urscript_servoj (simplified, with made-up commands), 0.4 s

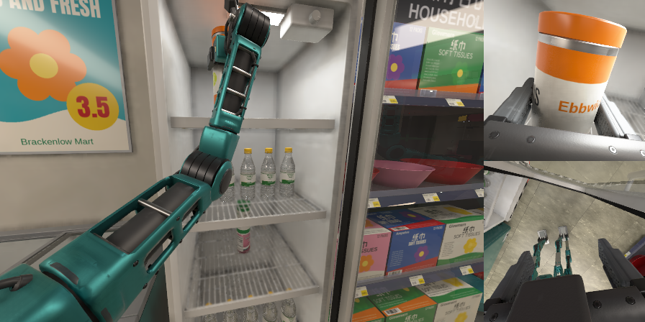R joints 133 36 -116 80 -57 98 -142, 483 -225 445, 0 0 -100, 0 -100 0, 94. L joints 102 13 -17 69 -38 -90 -164, 534 408 806, 57 82 4, 82 -57 0, 78. Torso joints 261. Camera 117 53 599, 81 56 -17, 57 -82 0
right: servoj([2.3177, 0.6295, -2.0252, 1.3878, -1.0020, 1.7081, -2.4812])
right: rq_move(0)
left: servoj([1.7885, 0.2265, -0.3018, 1.2122, -0.6614, -1.5735, -2.8620])
left: rq_move(42)
set_torso([0.261])

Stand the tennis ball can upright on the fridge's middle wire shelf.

right: servoj([2.3179, 0.6306, -2.0252, 1.3891, -1.0023, 1.7075, -2.4809])
left: servoj([1.7753, 0.1027, -0.3614, 1.3353, -0.6806, -1.7301, -2.8721])
left: rq_move(50)
